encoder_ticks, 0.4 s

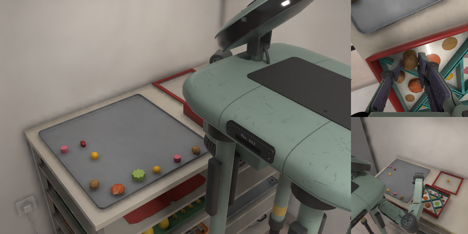R joints 104 98 -75 129 -74 96 -44, 508 -218 67, 0 0 -100, 94 -33 0, 33. Torso joints 586. Base. Camera -371 615 868, 68 -49 -55, -59 -81 -1
3230,3167,1194,3519,1207,3137,1552,33,586,0,0,2048

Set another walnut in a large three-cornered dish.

3228,3163,1179,3523,1194,3131,1560,30,586,0,0,2048
